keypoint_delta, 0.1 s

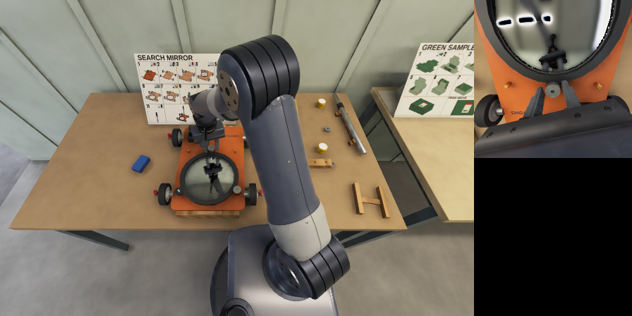R -101 633 458, 0 100 0, -95 0 -30, 37. Base. Head 0 57. Camera 716, 0 84 54, 100 0 0

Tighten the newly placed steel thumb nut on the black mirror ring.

R500500502485500520513499474 B500500500
